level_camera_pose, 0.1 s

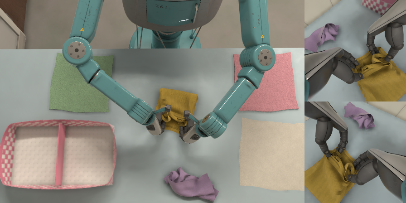R 37 1220 226, 33 78 54, 2 56 -83, 30, tips 15 25 124, 21 70 125, 4 69 125. L 128 1220 201, -16 78 60, 27 -56 79, 30, tips 15 -24 124, 21 -70 126, 4 -69 125. Base. Camera 2042, 0 97 23, 100 0 0
R509805306533578554502556417030t500500500i500500500m500500500 L532805300484578560527444579030t500500500i500500500m500500500 B500500500

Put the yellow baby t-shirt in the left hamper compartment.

R509804306533578554502556417033t500499500i500502500m500502501 L532804300484578561527444579033t500502500i499499500m500498500
